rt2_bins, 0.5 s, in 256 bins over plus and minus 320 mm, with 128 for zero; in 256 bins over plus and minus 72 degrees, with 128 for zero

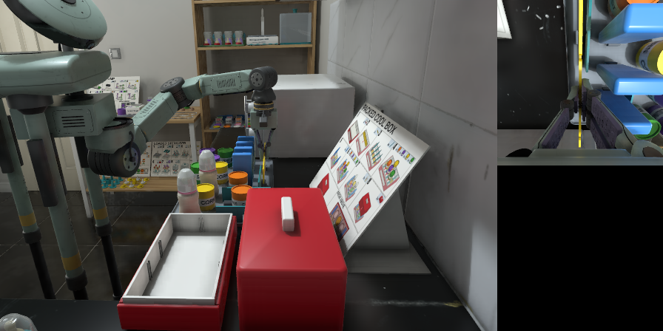R 681 77 80, 0 0 -100, -98 18 0, 3. Base. Camera 514 -997 451, 10 93 -35, 99 -12 -3

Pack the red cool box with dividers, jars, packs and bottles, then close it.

0 115 102 159 127 128 128 255 128 128 128
